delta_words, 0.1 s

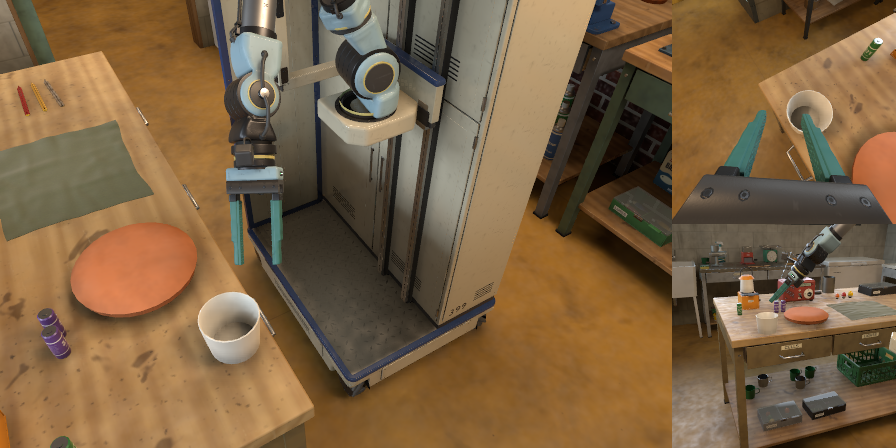R -121 607 552, 3 75 -66, -99 9 7, 48. Camera 775, 0 70 72, 100 0 0

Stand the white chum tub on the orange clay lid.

R left 54 down 16 away 3 tipaway 4 cw 1 close 1
